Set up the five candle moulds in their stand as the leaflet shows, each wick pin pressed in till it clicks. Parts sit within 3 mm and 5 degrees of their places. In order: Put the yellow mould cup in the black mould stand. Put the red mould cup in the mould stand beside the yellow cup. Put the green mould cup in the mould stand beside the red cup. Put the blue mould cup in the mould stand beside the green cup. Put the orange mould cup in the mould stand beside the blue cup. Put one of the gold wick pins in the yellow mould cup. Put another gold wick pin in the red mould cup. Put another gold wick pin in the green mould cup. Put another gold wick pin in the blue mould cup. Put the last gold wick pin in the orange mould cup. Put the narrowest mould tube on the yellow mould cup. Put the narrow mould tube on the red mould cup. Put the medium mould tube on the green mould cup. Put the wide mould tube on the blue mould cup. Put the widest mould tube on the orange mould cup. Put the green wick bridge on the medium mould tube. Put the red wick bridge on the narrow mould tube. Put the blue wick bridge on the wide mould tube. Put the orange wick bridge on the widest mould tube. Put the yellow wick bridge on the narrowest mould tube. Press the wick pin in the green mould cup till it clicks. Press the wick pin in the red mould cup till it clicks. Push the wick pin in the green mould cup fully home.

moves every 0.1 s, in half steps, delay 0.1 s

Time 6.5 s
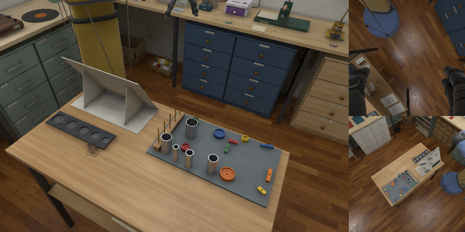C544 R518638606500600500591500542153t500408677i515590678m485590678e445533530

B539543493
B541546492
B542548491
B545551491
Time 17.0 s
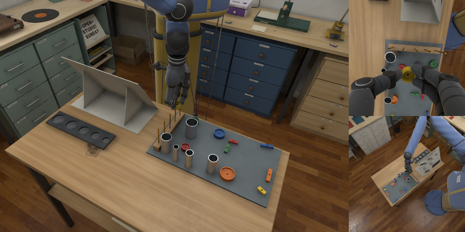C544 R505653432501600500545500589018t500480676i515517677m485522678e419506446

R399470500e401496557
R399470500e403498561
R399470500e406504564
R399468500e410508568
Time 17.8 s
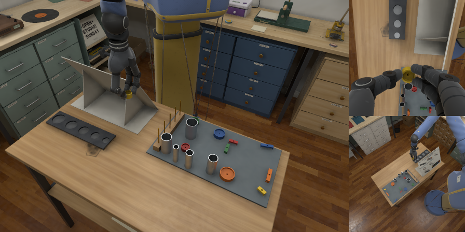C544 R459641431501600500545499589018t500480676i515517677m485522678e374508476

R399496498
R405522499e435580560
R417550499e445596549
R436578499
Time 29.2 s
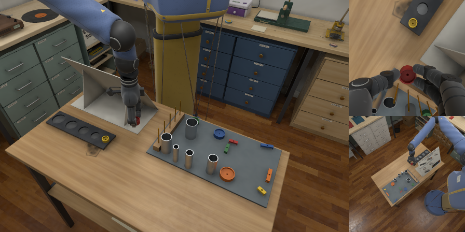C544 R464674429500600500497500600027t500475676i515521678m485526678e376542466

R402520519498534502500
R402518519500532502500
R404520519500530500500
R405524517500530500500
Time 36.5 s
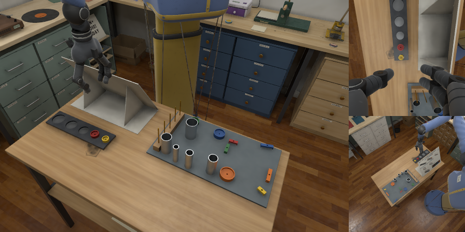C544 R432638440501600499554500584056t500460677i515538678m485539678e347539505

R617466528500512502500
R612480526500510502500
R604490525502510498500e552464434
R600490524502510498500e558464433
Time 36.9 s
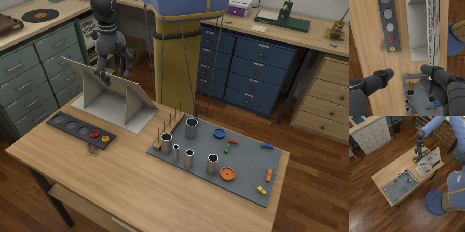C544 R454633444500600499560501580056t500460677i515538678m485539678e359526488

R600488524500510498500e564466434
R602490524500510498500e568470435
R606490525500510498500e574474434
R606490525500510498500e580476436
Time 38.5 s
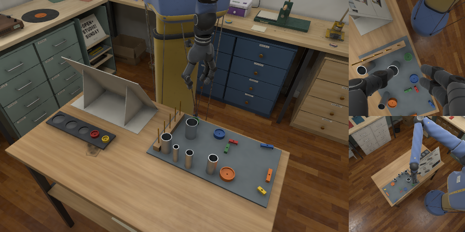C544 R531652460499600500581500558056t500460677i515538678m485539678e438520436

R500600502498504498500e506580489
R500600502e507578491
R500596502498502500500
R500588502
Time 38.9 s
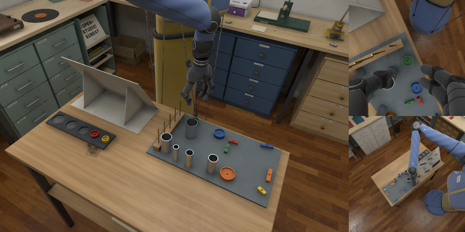C544 R531675460500600500583500555056t500460677i515538678m485539678e442536432

R500570502
R498548502e479558503
R498522502e479534503
hold
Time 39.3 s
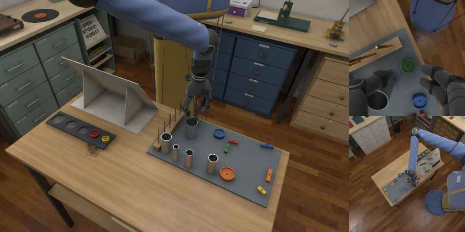C544 R532691460500600500584500555056t500460677i515538678m485539678e443550432

hold
R502498502500500500500
R502504502
R501518504
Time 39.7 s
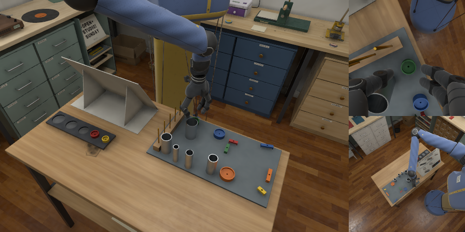C544 R531692460500600500584500555056t500460677i515538678m485539678e443551432

R501534506
R503542505
R504542503
R501534504
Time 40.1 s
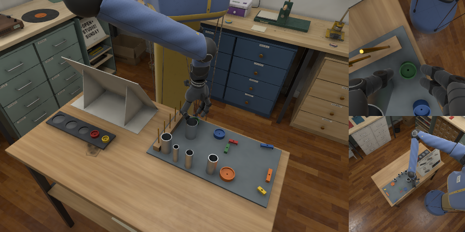C544 R532699461500600500584500555056t500460677i515538678m485539678e444557432

R499522504
R500508502
R502500502
hold
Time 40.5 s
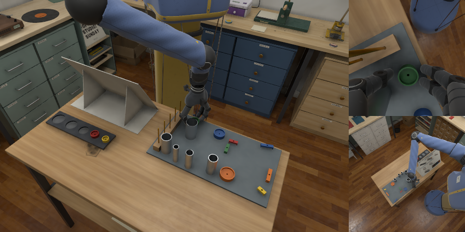C544 R531705461500600500584500555056t500460677i515538678m485539678e444561432

hold
Rt500505500i500495500m500495500
hold
Rt500505500i500495500m500495500
Rt500506500i500495500m500495500
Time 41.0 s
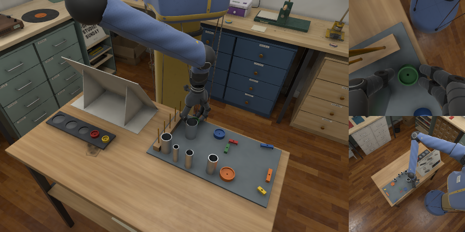C544 R532705461500600500584500555050t500464677i515535678m485535678e444561432

Rt500506500i500495500m500495500
Rt500506500i500495500m500495500
Rt500501500i500495500m500499500
Ri500495500m500501500
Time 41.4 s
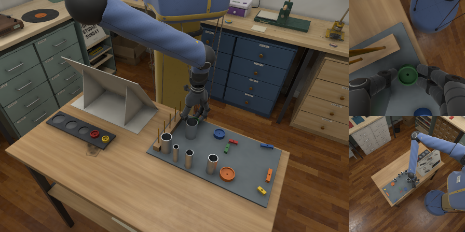C544 R531705461500600500584500555039t500469677i515530678m485531678e444561432

Ri500499500
Rt500512497i500494498m500492498
Rt500519493i500489496m500486496
Rt500513496i500492498m500490498
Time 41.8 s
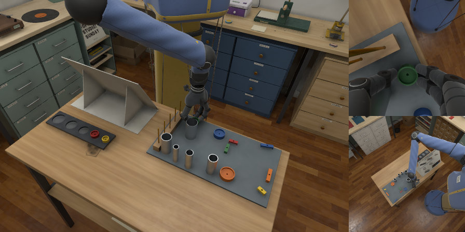C544 R532705461500600500584500555038t500470677i515528678m485532678e444561432

R502494502t500514496i500490497m500488497
R502476502t500515495i500488496m500486496e494480499
R502454502t500516495i500487496m500485496e490466499
R502434502e484458500
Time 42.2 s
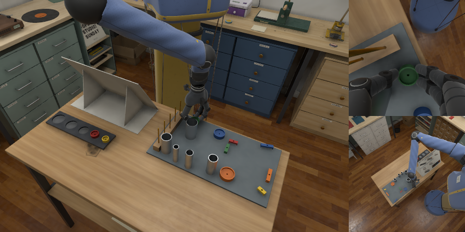C544 R531703461500600500584500555035t500472676i515527678m485531678e444559432

R499420504t500518494i500487496m500484496e480446499
R494406499500498500500e475432503
R487402494502496500500t500520493i500485495m500483495e469432508
R474404482502494502500t500522492i500483495m500481495e447434515
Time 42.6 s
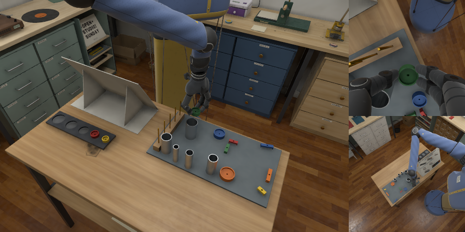C544 R531686460501600499583500555035t500472676i515527678m485531678e441547432

R459416472500492502500t500524491i500483494m500480494e434440521
R440436463500492500500e417452531
R428454454502492500500
R420478449502490502500
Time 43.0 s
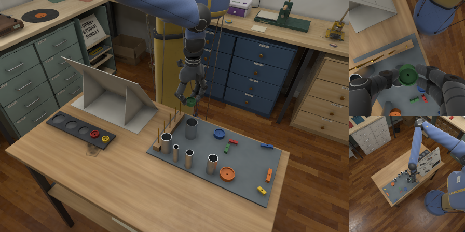C544 R522668454501600499580500560034t500472676i515526677m485531678e426533437

R419492446500490502500
R419502446500490502500e420500539
R416508448500490502500e426500540
R416510452498488502500e421506544
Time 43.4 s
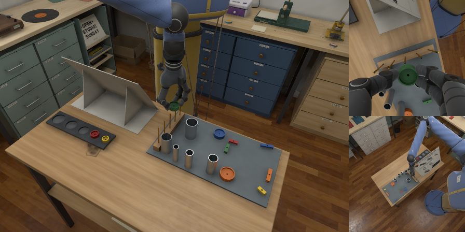C544 R503666442501600501575499566034t500472676i515526677m485531678e407531446

R413512458498488500500e425510546
R410514463498488500500e420528551
R407518471498488502500e422544554
R404520479500490502500
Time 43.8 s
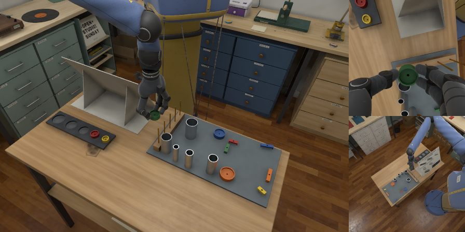C544 R483669432501600500569499572034t500472676i515526677m485531678e389534456

R405520487500488502500
R404522495498488502500
R406524505498488500500
R405526513498490500500e434532570
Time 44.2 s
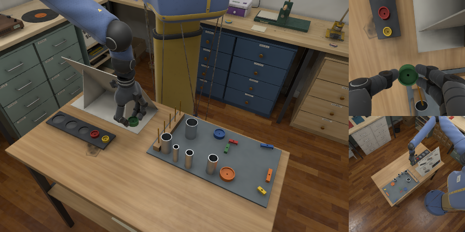C544 R461674428500600501562499578034t500472676i515526677m485531678e374540469

R404528519498490502500e438536570
R408530526500490502500e442526571
R409530530500490500500e446518571
R413528530498490500500e449514574
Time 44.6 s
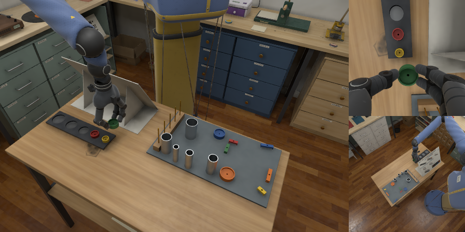C544 R440682431500600501555499583034t500472676i515526677m485531678e360546485

R410528534498490502500e454512572
R410528534500492502500e458512571
R410530534500494502500
R417528533500494500500
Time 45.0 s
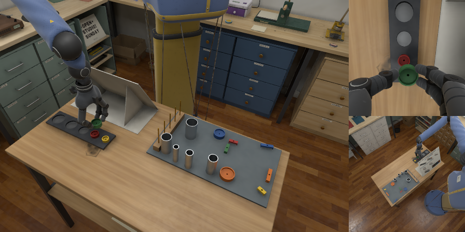C544 R420688438500600500549500587034t500472676i515526677m485531678e349549501

R427526528500494500500
R449528519
R474526513t500520493i500485496m500482495
R491514507t500516495i500489497m500485496
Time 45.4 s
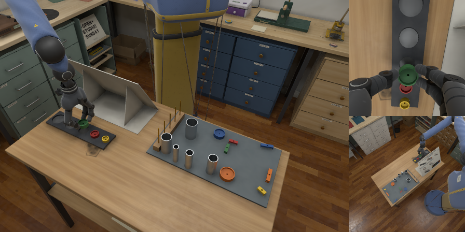C544 R404696444501600501545499589034t500472676i515526677m485531678e344551512

R500502502
hold
hold
R501508504498500500500
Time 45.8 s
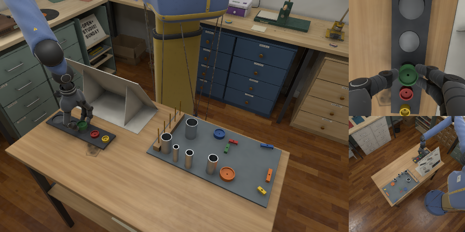C544 R402698444500600500545500589035t500472676i515527678m485531678e343551513

R502520502498500498500
R502520502498500498500
R500512502t500518494i500488496m500484495
R500508502t500516495i500488497m500485496
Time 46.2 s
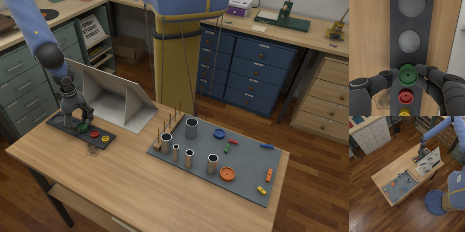C544 R402702444501600500545500589035t500472676i515527678m485531678e344552512

R502508502
hold
R502498502
hold
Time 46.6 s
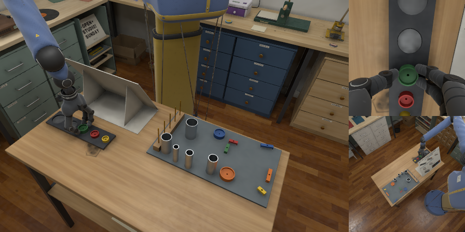C544 R402704444501600499545500589035t500472676i515526678m485531678e344552511

hold
Rt500508497i500494498m500492498
Rt500501500i500499500m500499500
Rt500499500i500502500m500502500
Rt500498500i500503500m500503500
Rt500497500i500504500m500504500
Rt500491500i500509500m500508500
Rt500488500i500513500m500510500
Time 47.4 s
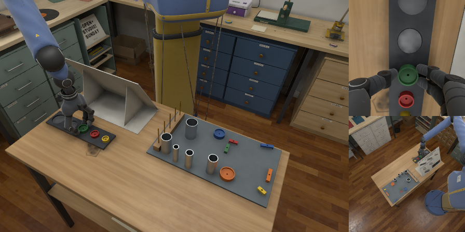C544 R402704444501600499545500589041t500469677i515530678m485534678e344552511

Ri500510500m500506500
hold
Ri500502500
hold
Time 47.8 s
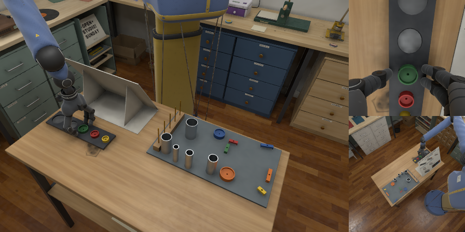C544 R402704444501600499545500589062t500457677i515541678m485542678e344552511

hold
R502484502
R502464502
R510446499
R527432492
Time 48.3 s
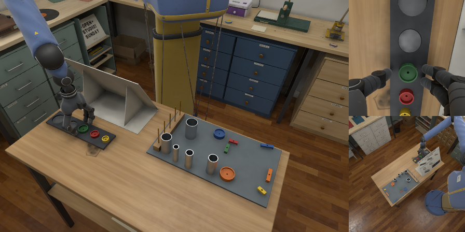C544 R402701444501600499545500589062t500457677i515541678m485542678e343552513

R549430479
R571438467
R584448459
R589458458
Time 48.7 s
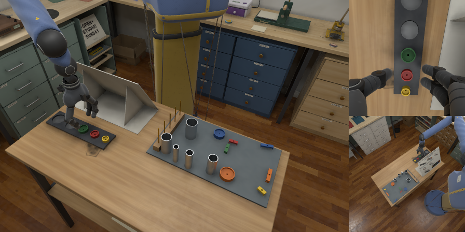C544 R412687439502600499545500589062t500457677i515542678m485542678e345550510

R590464460
R592466464
R595468471
R598470477e553486423
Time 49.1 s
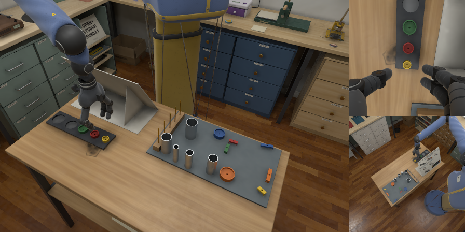C544 R432679430501600499545500589062t500457677i515542678m485542678e354548493

R601472484e557486427
R600476490e556490433
R602480496e557494435
R603480502e566494434
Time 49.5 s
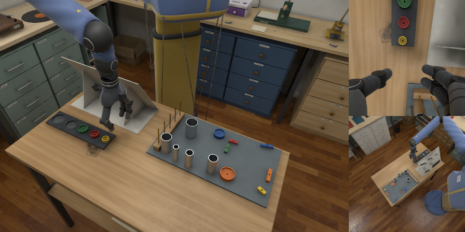C544 R453673425501600499546500589062t500457677i515542678m485542678e367545476

R604482508e567494437
R603484512
R603486516
R602488518
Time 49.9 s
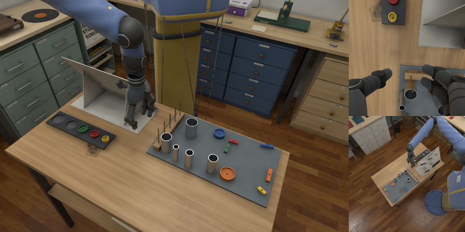C544 R476670426501600499545500589062t500457677i515542678m485542678e382543461

R602488520502498500500e580500445
R602488522e582492447
R604488523500500500500
R602490522
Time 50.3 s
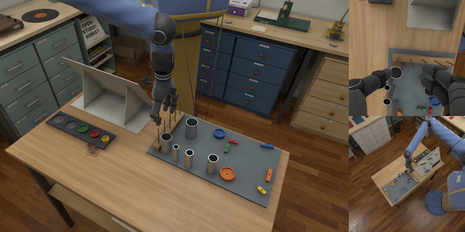C544 R499668430500600500545500589062t500457677i515542678m485542678e401542448

R602488522
R602490522e588502462
R604490521e592500464
R604492521e599482467
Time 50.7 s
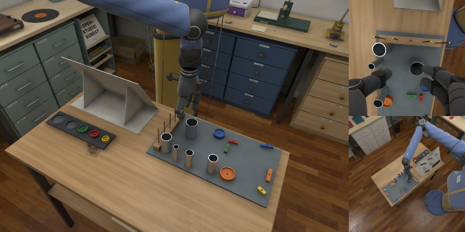C544 R522666434500600500545500589062t500457677i515542678m485542678e421543438

R602500522e609470471
R600510522e604490476
R592530519
R578556517
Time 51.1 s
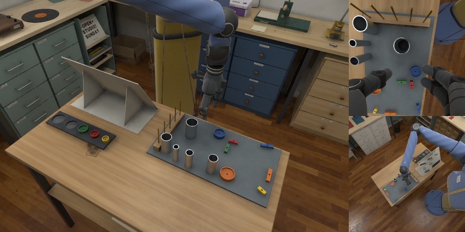C544 R545667438500600500545500589062t500457677i515542678m485542678e446539431

R559570512
R537582509e545558496
R520576505e520564501
R507562505e506562503
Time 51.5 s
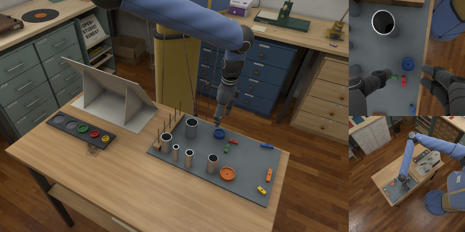C544 R558682441500600500545500589062t500457677i515542678m485542678e462550429

R499538504e495542503
R497514504e492524503
R500500502e496506501
R502498502500500500500e500502500
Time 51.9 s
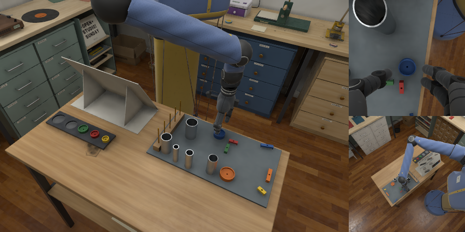C544 R559692441500600500545500589062t500457677i515542678m485542678e463559429

hold
hold
R500516502
R500536502
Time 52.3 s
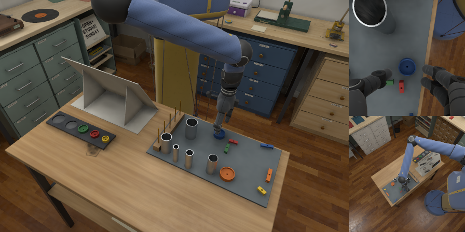C544 R559692441500600500545500589062t500457677i515542678m485542678e463558429

R500544502
R500542502
R501534504
R502522502
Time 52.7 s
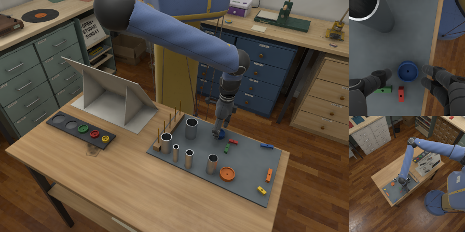C544 R559701441500600500545500589062t500457677i515542678m485542678e464565430

R502510502
hold
hold
hold
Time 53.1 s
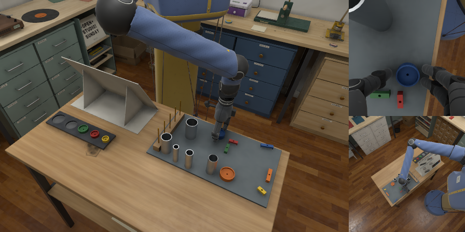C544 R559705441500600500545500589062t500457677i515542678m485542678e464567430

Rt500505500i500495500m500495500
hold
Rt500505500i500495500m500495500
Rt500505500i500495500m500495500
Rt500505500i500495500m500495500
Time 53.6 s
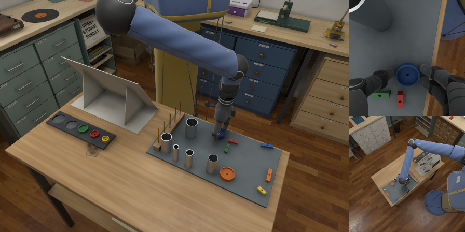C544 R559705441500600500545500589054t500461677i515537678m485537678e464567430

Rt500505500i500495500m500495500
Rt500501500i500495500m500495500
Ri500495500m500500499
Ri500495500
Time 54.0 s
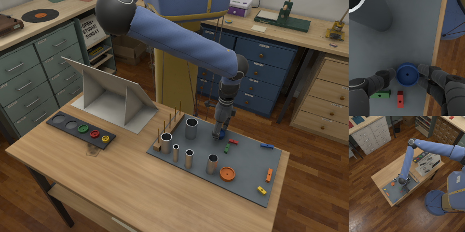C544 R559705441500600500545500589046t500465677i515532678m485534678e464567430

Rt500502500i500499500m500498500
Rt500511497i500494498m500491499
Rt500521494i500487496m500484497
Rt500526491i500481494m500480494
